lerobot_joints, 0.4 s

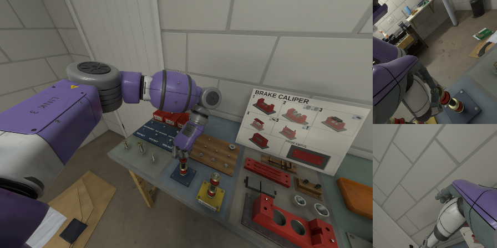R joints 38 50 21 129 -102 52 -103, 459 -226 468, 37 92 -9, 91 -35 21, 96, tips 15 -12 123, 21 106 124, 4 106 125, -13 107 122. L joints 115 27 -107 88 119 -105 -141, 407 132 146, -1 -1 -100, 94 -34 -1, 4, tips 18 -33 106, 18 -59 108, 7 -45 63, -10 -43 56. Torso joints 481. Base. Camera 141 28 523, 73 26 -63, 33 -94 0
{"right_j1.pos": 38.4, "right_j2.pos": 49.9, "right_j3.pos": 21.0, "right_j4.pos": 129.2, "right_j5.pos": -102.1, "right_j6.pos": 51.9, "right_j7.pos": -103.0, "right_grip.pos": 100, "right_thumb_x.pos": 15.0, "right_thumb_y.pos": -12.0, "right_thumb_z.pos": 123.1, "right_index_x.pos": 21.1, "right_index_y.pos": 105.6, "right_index_z.pos": 124.2, "right_middle_x.pos": 4.0, "right_middle_y.pos": 106.3, "right_middle_z.pos": 125.3, "right_ring_x.pos": -12.5, "right_ring_y.pos": 106.7, "right_ring_z.pos": 121.6, "left_j1.pos": 114.8, "left_j2.pos": 27.2, "left_j3.pos": -107.0, "left_j4.pos": 88.2, "left_j5.pos": 119.5, "left_j6.pos": -104.5, "left_j7.pos": -140.6, "left_grip.pos": 4, "left_thumb_x.pos": 17.8, "left_thumb_y.pos": -33.1, "left_thumb_z.pos": 106.1, "left_index_x.pos": 18.2, "left_index_y.pos": -59.0, "left_index_z.pos": 107.8, "left_middle_x.pos": 6.7, "left_middle_y.pos": -44.9, "left_middle_z.pos": 62.9, "left_ring_x.pos": -10.0, "left_ring_y.pos": -42.6, "left_ring_z.pos": 55.8, "t1.pos": 480.9, "forward.pos": 0.0, "left.pos": 0.0, "turn_left.pos": 0.0}

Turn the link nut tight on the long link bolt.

{"right_j1.pos": 38.3, "right_j2.pos": 49.8, "right_j3.pos": 21.0, "right_j4.pos": 129.1, "right_j5.pos": -102.0, "right_j6.pos": 51.9, "right_j7.pos": -103.2, "right_grip.pos": 100, "right_thumb_x.pos": 14.9, "right_thumb_y.pos": -12.0, "right_thumb_z.pos": 123.1, "right_index_x.pos": 21.1, "right_index_y.pos": 105.6, "right_index_z.pos": 124.2, "right_middle_x.pos": 3.9, "right_middle_y.pos": 106.3, "right_middle_z.pos": 125.3, "right_ring_x.pos": -12.6, "right_ring_y.pos": 106.7, "right_ring_z.pos": 121.6, "left_j1.pos": 116.0, "left_j2.pos": 25.6, "left_j3.pos": -108.6, "left_j4.pos": 89.9, "left_j5.pos": 116.4, "left_j6.pos": -105.8, "left_j7.pos": -146.8, "left_grip.pos": 7, "left_thumb_x.pos": 17.8, "left_thumb_y.pos": -30.4, "left_thumb_z.pos": 106.3, "left_index_x.pos": 18.1, "left_index_y.pos": -60.9, "left_index_z.pos": 108.0, "left_middle_x.pos": 6.7, "left_middle_y.pos": -44.9, "left_middle_z.pos": 62.8, "left_ring_x.pos": -10.0, "left_ring_y.pos": -42.7, "left_ring_z.pos": 55.7, "t1.pos": 481.3, "forward.pos": 0.0, "left.pos": 0.1, "turn_left.pos": 0.0}
